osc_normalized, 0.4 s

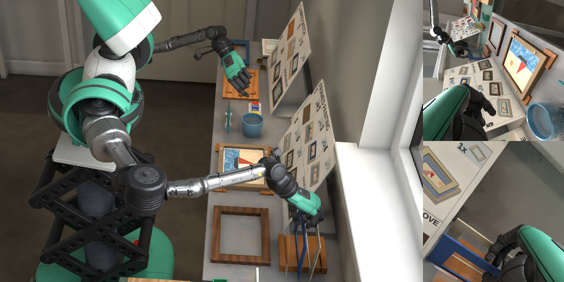R 620 -325 140, 2 0 -100, 100 -1 2, 14, tips 15 32 124, 23 62 125, 6 61 125, -10 40 66, -22 39 60. L 462 267 177, 65 0 -76, 0 100 -1, 26, tips 15 -18 124, 15 -75 125, 6 -43 74, -10 -40 66, -22 -39 60. Base. Camera 368 -1507 1316, -1 79 -61, 100 4 4

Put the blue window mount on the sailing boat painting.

[0.003, 0.000, -0.003, 0.000, 0.000, 0.000, 0.89, 0.000, 0.033, -0.001, 0.000, -0.027, 0.000, 0.000, -0.034, -0.006, 0.000, 0.000, 0.000, 0.000, 0.000, 0.000, 0.000, 0.000, 0.000, 0.000, 0.000, 0.000, 0.45, 0.000, 0.000, 0.000, 0.000, 0.000, 0.000, 0.000, 0.000, 0.000, 0.000, 0.000, 0.000, 0.000, 0.000, 0.000, 0.000, 0.000, 0.000]
